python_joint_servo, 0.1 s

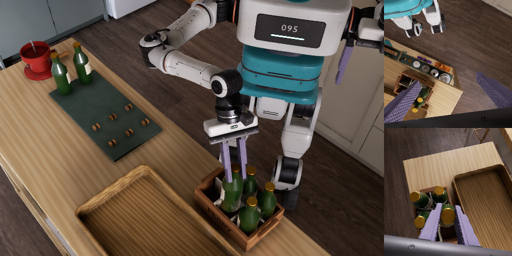R joints 90 27 -75 85 -102 82 25, 599 -73 254, 36 22 -91, 53 -85 0, 29. L joints 155 34 -124 89 140 -101 44, 390 207 460, 0 0 -100, 0 100 0, 128. Torso joints 362. Base. Camera 1216 -39 1140, -64 -16 -75, -24 97 0
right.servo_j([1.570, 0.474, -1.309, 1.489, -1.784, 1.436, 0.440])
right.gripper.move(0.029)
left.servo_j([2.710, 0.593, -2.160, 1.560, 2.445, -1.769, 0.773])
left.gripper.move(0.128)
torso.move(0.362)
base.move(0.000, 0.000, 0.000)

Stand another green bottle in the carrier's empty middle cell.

right.servo_j([1.572, 0.476, -1.308, 1.492, -1.783, 1.439, 0.441])
right.gripper.move(0.000)
left.servo_j([2.712, 0.594, -2.160, 1.563, 2.445, -1.768, 0.774])
